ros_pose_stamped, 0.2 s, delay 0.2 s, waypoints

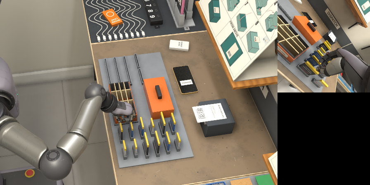R 489 -110 117, 0 0 -100, 100 0 0, 12, tips 13 27 105, 19 51 105, 6 52 106, -8 33 55. Base. Camera 309 -1100 1433, 15 64 -76, 98 -20 3
pose: {position: {x: 0.4890, y: -0.1097, z: 0.1166}, orientation: {x: -0.706, y: -0.708, z: 0.001, w: 0.001}}
gripper: {position: 0.0119}
thumb: {thumb_x: 0.0125, thumb_y: 0.0271, thumb_z: 0.1047}
index: {index_x: 0.0195, index_y: 0.0513, index_z: 0.1053}
middle: {middle_x: 0.0056, middle_y: 0.0519, middle_z: 0.1057}
ring: {ring_x: -0.0084, ring_y: 0.0332, ring_z: 0.0552}
base: {forward: 0.0000, left: 0.0000, turn_left: 0.000}

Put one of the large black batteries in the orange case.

pose: {position: {x: 0.4875, y: -0.1071, z: 0.1150}, orientation: {x: -0.706, y: -0.708, z: 0.000, w: 0.001}}
gripper: {position: 0.0120}
thumb: {thumb_x: 0.0126, thumb_y: 0.0269, thumb_z: 0.1048}
index: {index_x: 0.0195, index_y: 0.0513, index_z: 0.1055}
middle: {middle_x: 0.0055, middle_y: 0.0520, middle_z: 0.1057}
ring: {ring_x: -0.0084, ring_y: 0.0336, ring_z: 0.0548}
base: {forward: 0.0002, left: 0.0005, turn_left: 0.000}
